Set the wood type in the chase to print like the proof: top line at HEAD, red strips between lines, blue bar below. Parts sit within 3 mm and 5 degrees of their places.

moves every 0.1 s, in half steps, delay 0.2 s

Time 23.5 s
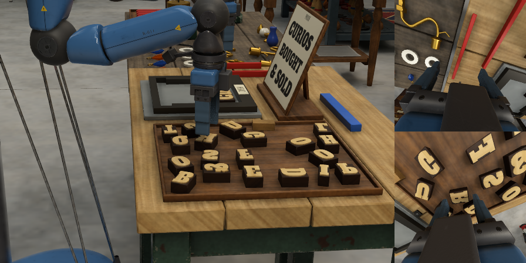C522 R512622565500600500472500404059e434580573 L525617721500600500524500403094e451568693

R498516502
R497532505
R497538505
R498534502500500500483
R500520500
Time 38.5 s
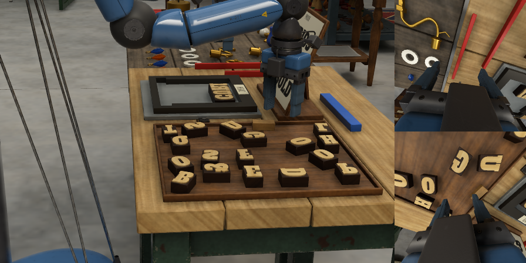C522 R554619580500600500426499567057e474571576 L525617721500600500524500403094e451568693

R549502393498536498500
R546506395500534500500
R533510420500526500500
R522514448498516498500
R510512476498508498500
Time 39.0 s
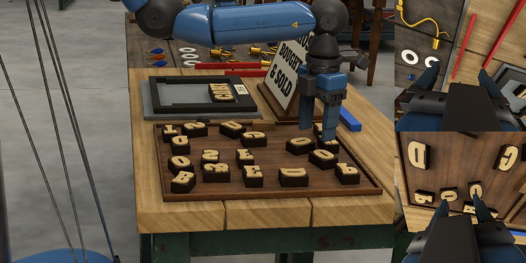C522 R567620551499600501451499587060e488563565 L525617721500600500524500403094e451568693

R503504495
hold
hold
hold
hold
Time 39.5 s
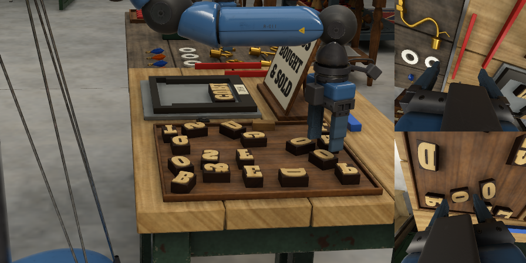C522 R570622546500600500456500590060e491560562 L525617721500600500524500403094e451568693

R500518500
R500534502
R500538502
R500532502500500500482
R500520500
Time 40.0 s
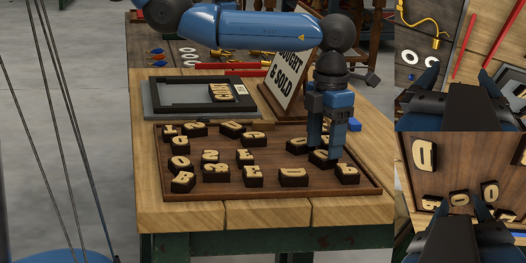C522 R570627547500600500456500590060e491560562 L525617721500600500524500403094e451568693

hold
hold
hold
hold
hold
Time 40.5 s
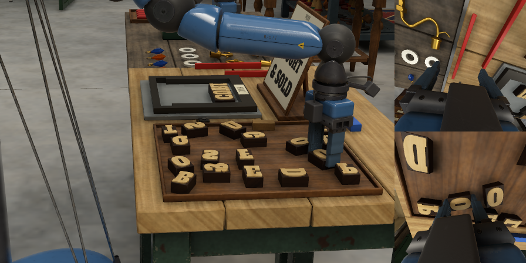C522 R570631547500600500456500590049e492559562 L525617721500600500524500403094e451568693

hold
R500470500500500500490
R497444505500498500500
R486446525500492500500
R470460550500484500500
R452476581500474500500
R442490603500468502500
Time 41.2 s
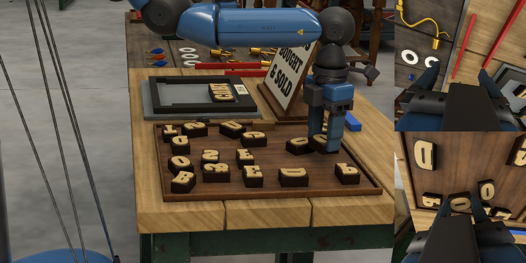C522 R569622549500600500454500589049e490561563 L525617721500600500524500403094e451568693

R437498612500466502500
R437500614500464502500
R440502615502464502500
R442502617502464500500
R444500617500464500500
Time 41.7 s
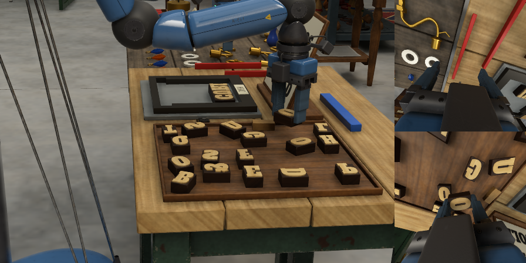C522 R553619576500600499430501571049e474571574 L525617721500600500524500403094e451568693

R446500616500464502500
R448502618502464502500
R452502617502464502500
R455500619500464500500
R457500621500464500500
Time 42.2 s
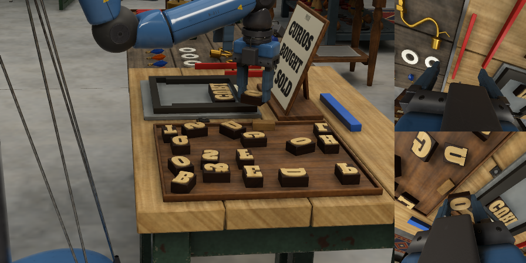C522 R538619608500600500410500544049e463575582 L525617721500600500524500403094e451568693

R459500620502464502500
R461500622502464502500
R463502624502464500500
R466504617502466500500
R474506589500474500500
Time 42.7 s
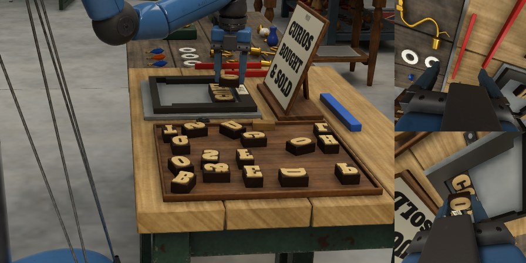C522 R526619641500600500401500510049e463573594 L525617721500600500524500403094e451568693

R483508559502482500500
R493506530
R499504506
R500502498500500500500
R500500498
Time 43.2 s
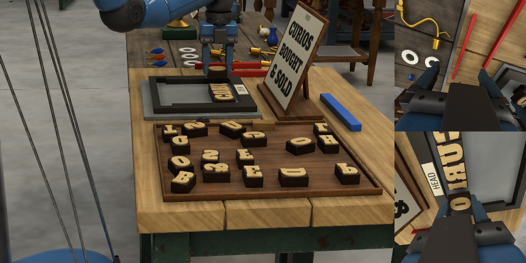C522 R519621662500600500401500489049e465569604 L525617721500600500524500403094e451568693

hold
hold
hold
R500518502
R500536502
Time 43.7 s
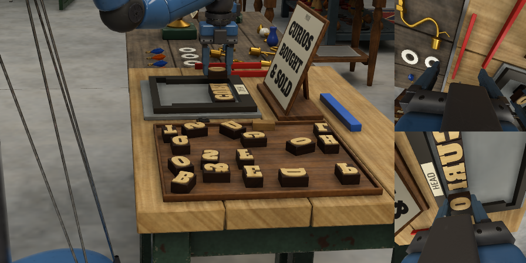C522 R519621662500600500401500489049e465569604 L525617721500600500524500403094e451568693

R500536500
R499526496
R501516494
R501508492500500500510
R499504494500500500505
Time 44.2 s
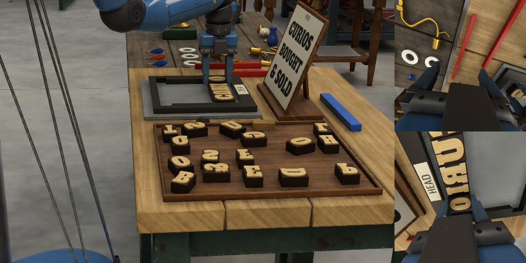C522 R520628662500600500401500489049e465569604 L525617721500600500524500403094e451568693

hold
R500500498
hold
hold
hold
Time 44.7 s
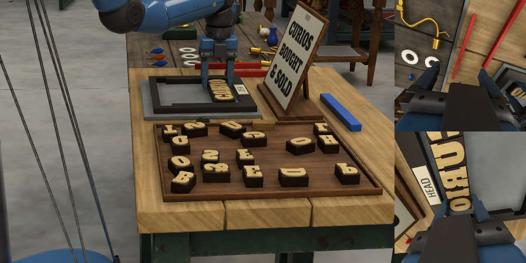C522 R520630661500600500401500489054e464570603 L525617721500600500524500403094e451568693

hold
R500472500
R499448496
R498452474
R495468446500502500497
R494480414500506500500
R494492390
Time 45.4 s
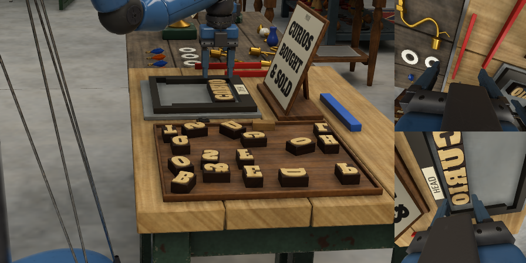C522 R520621659500600500401500489054e464570602 L525617721500600500524500403094e451568693

R492498380498506500500
R492500380498506500500
R492500380498506500500
R492502380498506500497
R492502380498506500500
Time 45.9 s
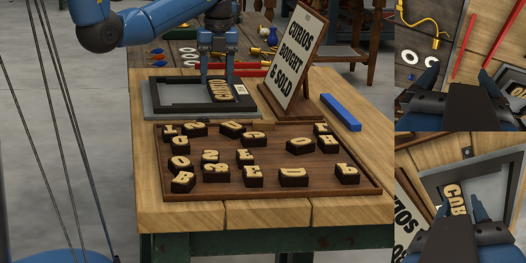C522 R518619630500600501400500494051e454577585 L525617721500600500524500403094e451568693

R494500379500506500500
R494500379500506500500
R494502379498506500497
R494502379498506500500
R492500378498506500500
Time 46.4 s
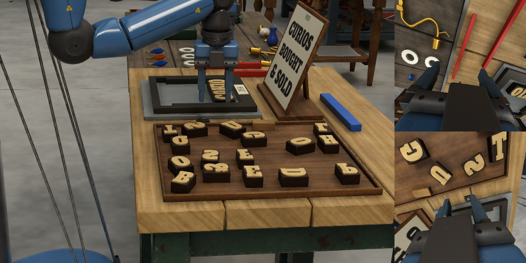C522 R516619596500600501400500500048e442580575 L525617721500600500524500403094e451568693

R492500378498506500500
R494502379498506500500
R494504379496506501500
R495508383496506501497
R495514408498504500500
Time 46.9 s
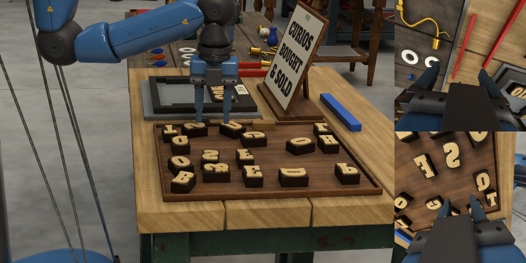C522 R515619563500600501400500505045e438580573 L525617721500600500524500403094e451568693

R496516440
R499512470498502500500
R500506490
hold
hold
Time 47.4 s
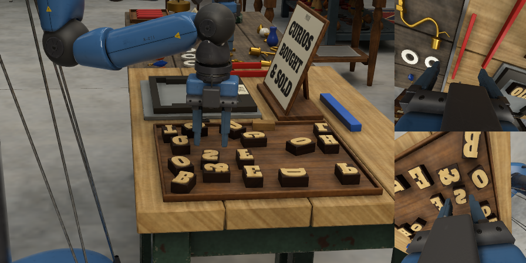C522 R514622542500600501400500509042e441580571 L525617721500600500524500403094e451568693

hold
R500500500500482500503
R500500502500460500505
R500500502500440500500
R498500500500426500509
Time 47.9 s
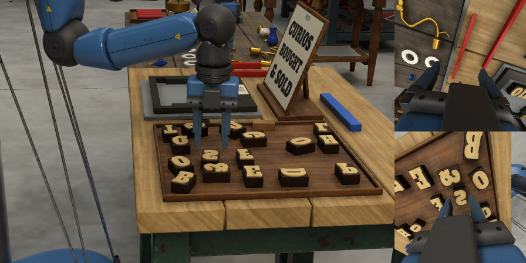C522 R514622542500600500400500503042e441580571 L525617721500600500524500403094e451568693

R498500500500420500500
R500500502500418500503
R500498502500416500500
R500498500500416500504
R500500500500418500500
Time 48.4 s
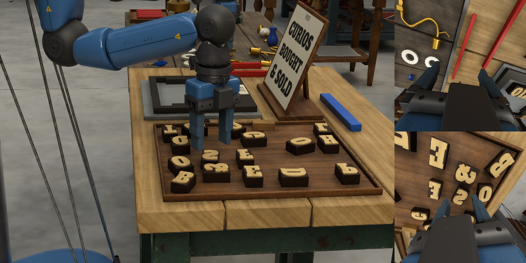C522 R514622543500600500421500439054e441580571 L525617721500600500524500403094e451568693

R500500502500422500500
R500498502500438500500
R500498500500460500500
R500500500500480500500
hold
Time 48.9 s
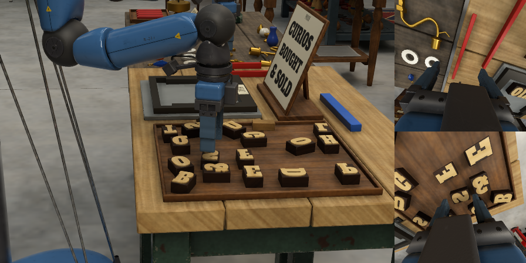C522 R514622543500600500482500402058e441580571 L525617721500600500524500403094e451568693

hold
R498518502500492500500
R497534505500486500500
R497538505500490500500
R500532502
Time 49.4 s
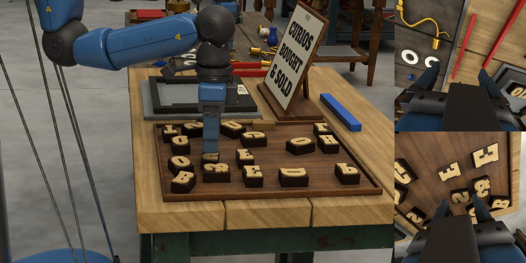C522 R514624543500600500494500400058e440580571 L525617721500600500524500403094e451568693

R500520500
R500506500500500500484
R500500498
R499500496
R499500496
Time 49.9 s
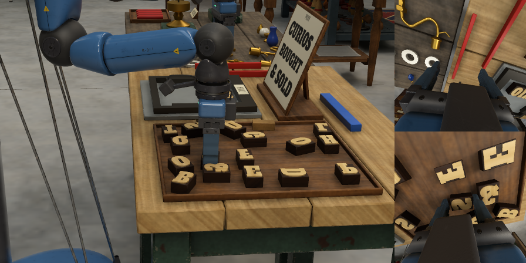C522 R513631544500600500499500400058e439580572 L525617721500600500524500403094e451568693

hold
hold
hold
hold
R500470500500500500490
R499444504500502500500
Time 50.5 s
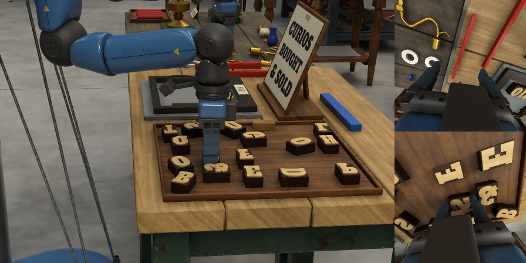C522 R514631543500600500499500400049e439580571 L525617721500600500524500403094e451568693

R501446528500508500500
R503460556500518500500
R505476590502530500500
R505490617502538500500
R505496629502540500500
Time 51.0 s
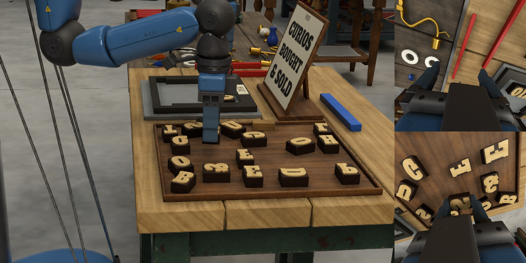C522 R514619552500600499488499401049e439580572 L525617721500600500524500403094e451568693

R505498631502542500500
R505500629502542500500
R507502629502542500500
R507500629502542500500
R505500631502542500500
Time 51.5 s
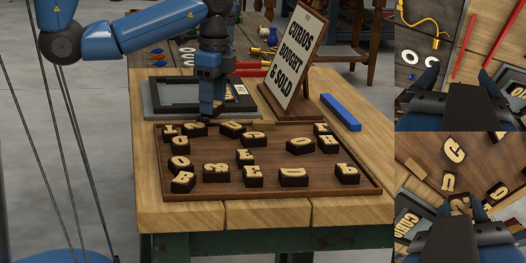C522 R515619587500600499451499413049e438580573 L525617721500600500524500403094e451568693

R505500631502542500500
R507500631502542500500
R507500631502542500500
R507500629502542500500
R507500629502542500500
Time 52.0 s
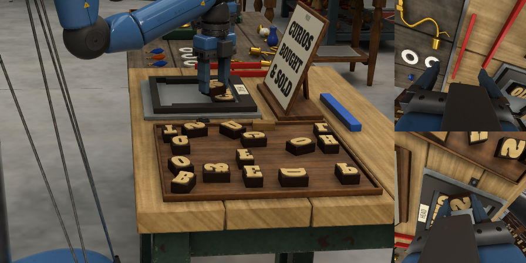C522 R516619623500600499421499439049e449578581 L525617721500600500524500403094e451568693

R507500631502542500500
R507500631502542500500
R506502625502542500500
R506506596502532500500
R504508562502520500500
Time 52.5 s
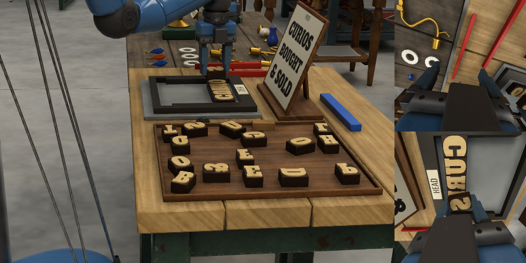C522 R518619659500600499403500475049e462572600 L525617721500600500524500403094e451568693

R503508530502510500500
R501504508
hold
hold
hold
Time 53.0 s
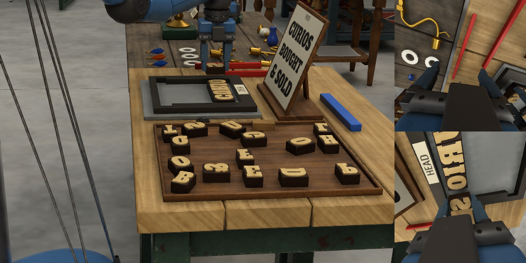C522 R518621671500600500401500489049e467566610 L525617721500600500524500403094e451568693

hold
R500514500
R500526498
R501518494
R501508492
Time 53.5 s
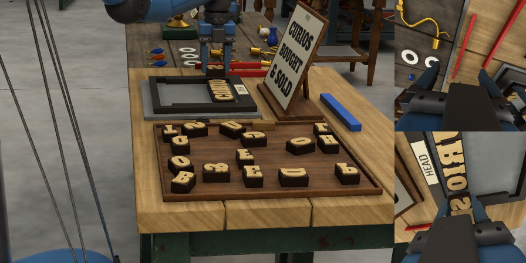C522 R518623671500600500401500488049e467566610 L525617721500600500524500403094e451568693

R501508494
R500516498
R500522498
R500520498
R500512498
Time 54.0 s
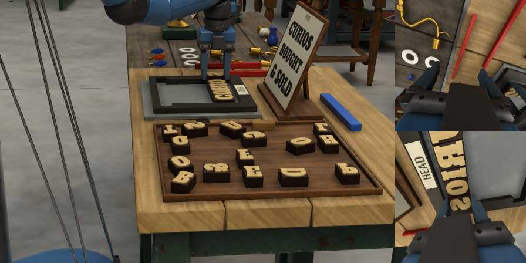C522 R519627670500600500401500489049e467566609 L525617721500600500524500403094e451568693

hold
hold
R500500498500500500510
R500500498500500500505
hold
hold
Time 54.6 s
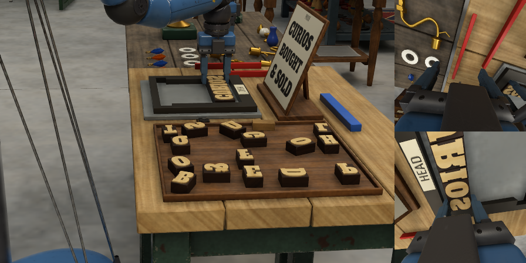C522 R519629670500600500401500489049e467566609 L525617721500600500524500403094e451568693

hold
hold
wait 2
R500472500
R499448496 L503500495500500500482
R495450472500494500500 L515504479500504500500
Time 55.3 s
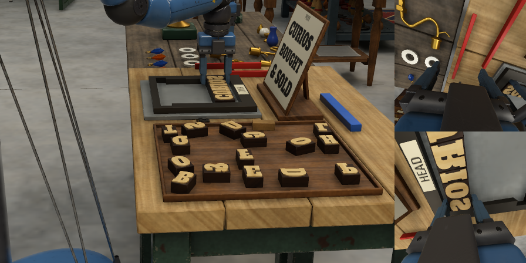C522 R519630669500600500401500489054e467566609 L525617721500600500524500403094e451568693

R493468442500486500500 L527508457500508500460
R491482410500480500500 L543512430500512500460
R489492382500474500500 L555516414500516500460
R487498372500472500500 L547522427500514500460
R485500373498472500500 L531528452500510498460
